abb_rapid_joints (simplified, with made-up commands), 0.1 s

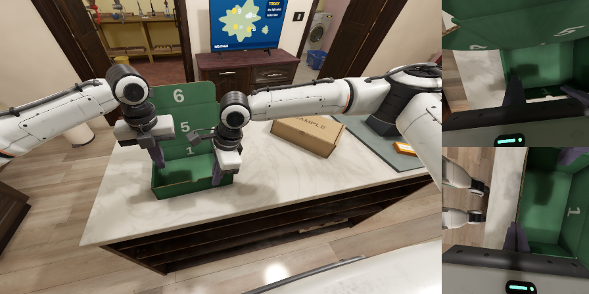R joints 93 34 -100 109 91 -71 -16, 421 -71 908, 2 18 -98, 100 0 2, 3. L joints 84 23 -80 90 80 -98 66, 495 87 952, 6 3 -100, 0 -100 -3, 0. Torso joints 375. Base. Head -14 46. Camera 148 -19 1345, 68 -17 -72, -25 -97 0
T_ROB_R: MoveAbsJ [93.0,33.8,-100.3,108.5,91.3,-70.9,-15.9], v10, fine, tool0;
T_ROB_R: g_MoveTo 2.7;
T_ROB_L: MoveAbsJ [83.8,22.9,-79.7,90.1,80.5,-97.9,65.7], v10, fine, tool0;
T_ROB_L: g_MoveTo 0.0;
Set_torso [375.1];
Set_base [0.0,0.0,0.0];
Set_head [-14.2,45.8];

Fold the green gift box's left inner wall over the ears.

T_ROB_R: MoveAbsJ [93.0,33.8,-100.3,108.6,91.2,-70.9,-15.8], v10, fine, tool0;
T_ROB_R: g_MoveTo 0.0;
T_ROB_L: MoveAbsJ [84.6,24.2,-79.5,90.5,82.1,-97.2,65.0], v80, fine, tool0;
Set_base [0.0,-0.1,0.0];
Set_head [-14.0,45.8];
